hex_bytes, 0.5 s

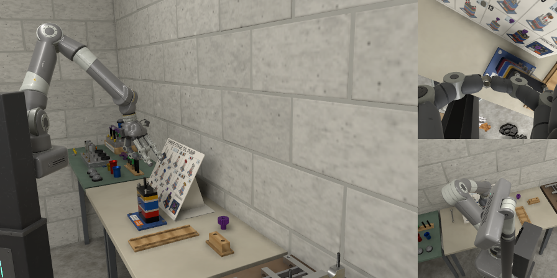R -320 412 1575, 13 99 4, 78 -8 -62, 8, tips 0 -18 157, 30 109 170, 0 14 159, -30 103 173. Base. Camera 645, -1 21 98, 100 3 0

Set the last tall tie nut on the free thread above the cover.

4E8B7D86C8458295DAFFF800800800800800800800800800800800800800800800
